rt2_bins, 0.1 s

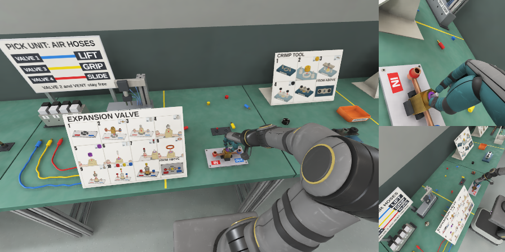R 422 -65 76, 5 3 -100, 85 52 6, 5, tips 12 26 105, 13 51 106, 5 37 61. Base. Camera 19 150 656, 69 -8 -72, -11 -99 0

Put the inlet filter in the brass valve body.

0 128 128 128 128 128 128 236 128 128 128 128 128 128 128 128 128 128 128 128
